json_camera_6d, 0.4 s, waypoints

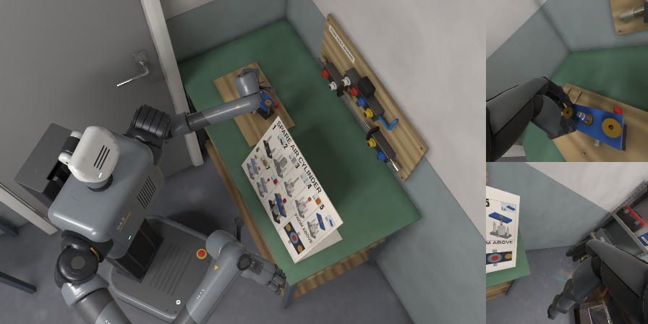R 58 319 1442, 4 40 91, 91 36 -20, 96, tips 17 -13 122, 29 106 124, 6 107 125, -18 107 121. L 42 -281 1912, 4 41 91, -4 91 -41, 27, tips 17 -25 123, 26 -69 124, 6 -69 124, -13 -40 62. Camera 1745, -4 -40 -91
{"right": {"position": [0.058, 0.319, 1.442], "rotation": [0.409, -0.840, 0.355, 0.912, 0.361, -0.197], "gripper": 0.096, "thumb": [0.017, -0.013, 0.122], "index": [0.029, 0.106, 0.124], "middle": [0.006, 0.107, 0.125], "ring": [-0.018, 0.107, 0.121]}, "left": {"position": [0.042, -0.281, 1.912], "rotation": [0.998, 0.020, -0.056, -0.041, 0.911, -0.409], "gripper": 0.027, "thumb": [0.017, -0.025, 0.123], "index": [0.026, -0.069, 0.124], "middle": [0.006, -0.069, 0.124], "ring": [-0.013, -0.040, 0.062]}}

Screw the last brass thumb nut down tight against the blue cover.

{"right": {"position": [0.058, 0.319, 1.442], "rotation": [0.409, -0.841, 0.355, 0.912, 0.361, -0.197], "gripper": 0.096, "thumb": [0.017, -0.013, 0.122], "index": [0.029, 0.106, 0.124], "middle": [0.006, 0.107, 0.125], "ring": [-0.018, 0.107, 0.121]}, "left": {"position": [0.042, -0.280, 1.912], "rotation": [0.975, -0.217, 0.058, 0.221, 0.890, -0.399], "gripper": 0.020, "thumb": [0.017, -0.030, 0.123], "index": [0.026, -0.066, 0.124], "middle": [0.006, -0.065, 0.123], "ring": [-0.013, -0.040, 0.067]}}
